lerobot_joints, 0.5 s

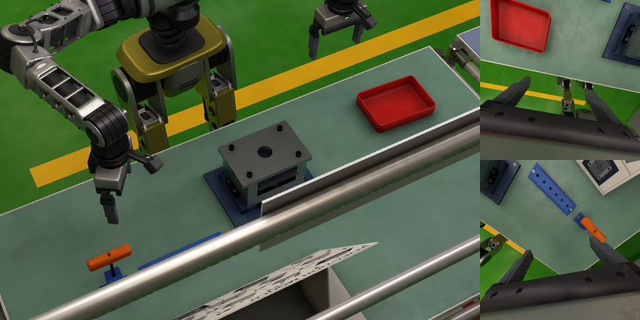R joints 130 54 -127 72 -68 95 -38, 484 -411 1163, -1 0 -100, 76 -65 -1, 110. L joints 125 56 -108 117 -68 91 -128, 370 221 1133, 0 0 -100, -11 -99 0, 110. Torso joints 475. Base. Camera 1295 -699 2374, -49 35 -80, 56 83 2
{"right_j1.pos": 130.2, "right_j2.pos": 53.8, "right_j3.pos": -126.7, "right_j4.pos": 72.4, "right_j5.pos": -67.6, "right_j6.pos": 94.8, "right_j7.pos": -37.6, "right_grip.pos": 100, "left_j1.pos": 124.8, "left_j2.pos": 55.9, "left_j3.pos": -108.3, "left_j4.pos": 117.4, "left_j5.pos": -68.2, "left_j6.pos": 91.1, "left_j7.pos": -127.9, "left_grip.pos": 100, "t1.pos": 475.2, "forward.pos": 0.0, "left.pos": 0.0, "turn_left.pos": 0.0}

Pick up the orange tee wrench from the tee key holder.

{"right_j1.pos": 116.3, "right_j2.pos": 47.5, "right_j3.pos": -125.4, "right_j4.pos": 47.2, "right_j5.pos": -67.2, "right_j6.pos": 91.1, "right_j7.pos": -4.7, "right_grip.pos": 100, "left_j1.pos": 124.8, "left_j2.pos": 55.9, "left_j3.pos": -108.3, "left_j4.pos": 117.4, "left_j5.pos": -68.2, "left_j6.pos": 91.1, "left_j7.pos": -127.8, "left_grip.pos": 100, "t1.pos": 475.9, "forward.pos": 0.0, "left.pos": 0.0, "turn_left.pos": 0.0}
